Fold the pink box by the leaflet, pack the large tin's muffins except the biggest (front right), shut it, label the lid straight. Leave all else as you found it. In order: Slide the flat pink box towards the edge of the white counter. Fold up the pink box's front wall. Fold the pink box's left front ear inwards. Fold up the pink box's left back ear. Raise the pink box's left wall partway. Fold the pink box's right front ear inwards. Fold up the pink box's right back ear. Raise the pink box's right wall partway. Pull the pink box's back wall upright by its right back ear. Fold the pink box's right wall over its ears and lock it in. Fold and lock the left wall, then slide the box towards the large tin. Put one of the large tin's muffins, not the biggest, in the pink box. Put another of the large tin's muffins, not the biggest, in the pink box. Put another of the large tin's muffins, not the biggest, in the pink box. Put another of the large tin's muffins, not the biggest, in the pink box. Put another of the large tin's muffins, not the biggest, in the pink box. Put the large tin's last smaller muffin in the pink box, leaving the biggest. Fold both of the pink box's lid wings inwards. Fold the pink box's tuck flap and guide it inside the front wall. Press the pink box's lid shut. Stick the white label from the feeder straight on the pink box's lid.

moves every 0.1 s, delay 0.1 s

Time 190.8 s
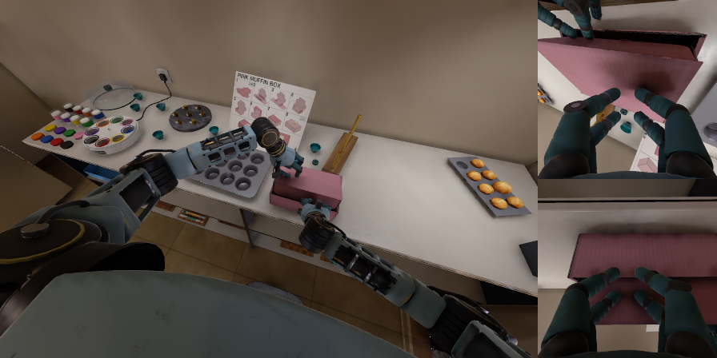C555 R542648320521571567405500530018t518483631i519517631m481518632r481482631e592608238 L524635352546589507414542527018t519517631i519483631m481483631r481517631e432587310 E518555

R518482468505500498500 L498511495
R532475468507500498500r500501500 L498515494
R542471469508500498500 L498519494t500502500
R541472473508500497500 L499521495
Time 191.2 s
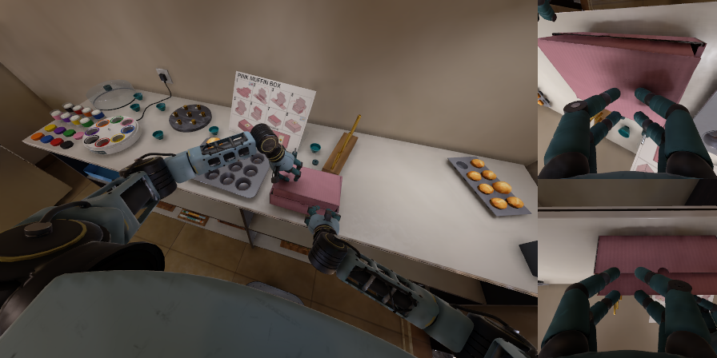C555 R549643311522567571405500530018t518483631i519517631m481518632r481482632e598606231 L524639350546589507414543527018t519517631i519483631m481483631r481517631e431588309 E518555

R529480481 L499521496
L499519497
L499513497
hold
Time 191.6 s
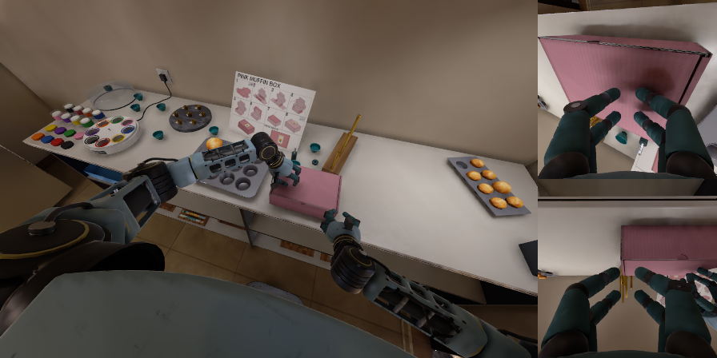C555 R558637306523562575404500530018t518483631i519517631m481518632r481483631e608599223 L523646350546589507414542527019t519518631i519483631m481483631r481517631e432591308 E518555

hold
hold
R516498493503505506500t500498500i500502500m500502500r500498500 L500496499t500502501
R532498487505510512500t500493500i500507500m500507500r500493500 L500491499
